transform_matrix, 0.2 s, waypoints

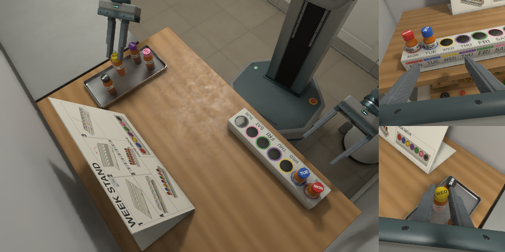R 699 -378 148, 68 29 -67, 39 -92 0, 28. L 519 319 66, 87 -24 -44, -26 -96 -1, 96. Base. Camera 981 245 835, -31 -33 -89, -65 76 -5
right matrix: 0.620 0.392 0.679 0.699 0.266 -0.920 0.289 -0.378 0.738 0.001 -0.675 0.148; gripper: 0.028
left matrix: 0.422 -0.265 0.867 0.519 -0.121 -0.964 -0.236 0.319 0.898 -0.005 -0.439 0.066; gripper: 0.096
base: 0.000 0.000 0.000

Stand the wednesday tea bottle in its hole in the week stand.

right matrix: 0.604 0.448 0.660 0.693 0.303 -0.894 0.330 -0.327 0.738 0.000 -0.675 0.176; gripper: 0.012
